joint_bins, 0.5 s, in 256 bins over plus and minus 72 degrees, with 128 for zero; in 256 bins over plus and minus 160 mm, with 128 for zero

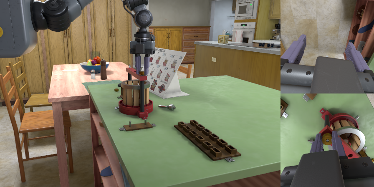R joints 138 42 66 127 60 20 -67, -64 -585 200, 0 1 -100, 43 90 1, 24. L joints 156 7 -138 120 -29 42 -162, 387 63 298, 0 0 -100, 0 -100 0, 94. Torso joints 563. Base. Camera -1043 -420 380, 95 -15 -27, -16 -99 0

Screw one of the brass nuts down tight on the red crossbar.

137 125 127 129 118 129 232 0 128 128 128 128 128 128 128 255 128 128 128 128
